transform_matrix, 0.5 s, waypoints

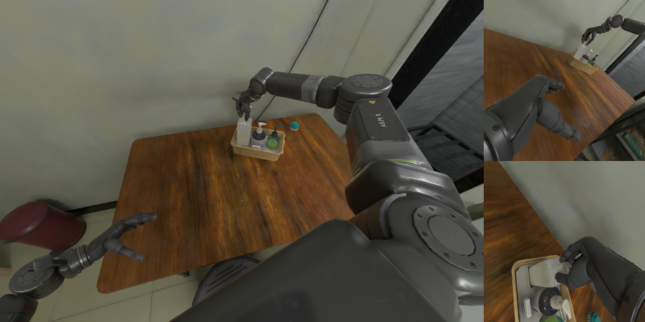R 634 -351 199, -2 -5 -100, 99 13 -3, 25, tips 15 26 125, 21 63 126, 4 68 126, -12 60 121, -27 62 110. L 326 155 120, -39 -82 -42, -90 43 0, 96, tips 15 13 123, 21 -104 125, 4 -106 125, -12 -107 122, -28 -104 102. Base. Head -28 50. Camera 70 -36 659, 55 -30 -78, -47 -88 1
right matrix: -0.127 0.992 -0.023 0.634 0.991 0.126 -0.046 -0.351 -0.042 -0.028 -0.999 0.199; gripper: 0.025; thumb: 0.015 0.026 0.125; index: 0.021 0.063 0.126; middle: 0.004 0.068 0.126; ring: -0.012 0.060 0.121; little: -0.027 0.062 0.110
left matrix: -0.180 -0.904 -0.387 0.326 -0.381 0.427 -0.820 0.155 0.907 -0.001 -0.421 0.120; gripper: 0.096; thumb: 0.015 0.013 0.123; index: 0.021 -0.104 0.125; middle: 0.004 -0.106 0.125; ring: -0.012 -0.107 0.122; little: -0.028 -0.104 0.102
base: 0.000 0.000 0.000
head: -0.488 0.871

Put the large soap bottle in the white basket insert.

right matrix: -0.141 0.990 -0.024 0.634 0.989 0.140 -0.051 -0.351 -0.047 -0.031 -0.998 0.179; gripper: 0.021; thumb: 0.015 0.029 0.124; middle: 0.004 0.066 0.125
left matrix: -0.186 -0.905 -0.384 0.325 -0.377 0.426 -0.822 0.156 0.907 -0.008 -0.421 0.120; index: 0.021 -0.105 0.124
base: 0.000 0.001 0.000
